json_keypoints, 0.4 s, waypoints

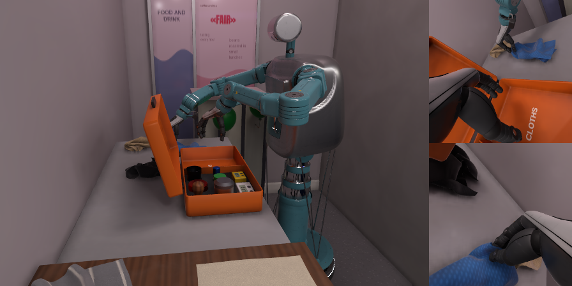R 619 -113 843, 0 0 -100, 99 17 0, 0, tips 15 37 126, 22 52 126, 4 51 127. L 453 167 955, 0 -1 -100, -79 62 -1, 74, tips 15 -2 124, 21 -92 125, 4 -91 125. Base. Camera 620 1407 1340, -13 -94 -31, -99 14 0
{"right": {"points": [618.9, -112.6, 963.5, 609.1, -114.4, 843.5, 628.9, -111.1, 843.5], "thumb": [14.8, 37.1, 125.8], "index": [21.6, 52.3, 126.1], "middle": [4.3, 50.7, 127.1]}, "left": {"points": [453.1, 167.9, 1075.1, 416.3, 196.3, 954.8, 490.6, 138.0, 955.4], "thumb": [14.9, -2.1, 124.2], "index": [21.4, -91.7, 125.4], "middle": [4.0, -91.5, 125.2]}, "base": [0.0, 0.0, 0.000]}

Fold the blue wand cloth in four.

{"right": {"points": [619.2, -113.0, 963.4, 609.1, -114.6, 843.4, 629.2, -111.1, 843.4], "thumb": [15.8, 45.1, 122.8], "index": [20.6, 50.3, 125.1], "middle": [4.3, 50.7, 125.1]}, "left": {"points": [453.1, 167.8, 1075.2, 421.3, 192.4, 954.9, 485.6, 141.8, 955.4], "thumb": [14.9, -11.1, 124.2], "index": [21.4, -83.7, 125.4], "middle": [4.0, -83.5, 125.2]}, "base": [0.0, 0.6, 0.000]}
